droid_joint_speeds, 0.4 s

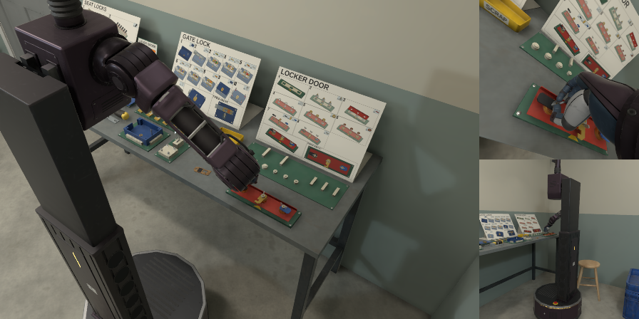R joints 8 57 -64 99 -11 -44 92, 343 -267 842, 0 0 -100, 99 -15 0, 1, tips 14 27 91, 16 46 91, 6 37 61, -8 34 54, -18 33 49. Torso joints 870. Base. Camera -398 -777 1803, 59 42 -68, 58 -81 0

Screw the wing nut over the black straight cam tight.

[1.18, 0.21, -1.35, -0.46, 0.34, 1.71, -1.32, 0.93, 0.002, -0.004, 0.001, -0.001, 0.014, 0.000, 0.000, 0.000, 0.004, 0.000, 0.000, 0.002, 0.002, 0.000, 0.002, 0.000, 0.000, 0.000, 0.000]
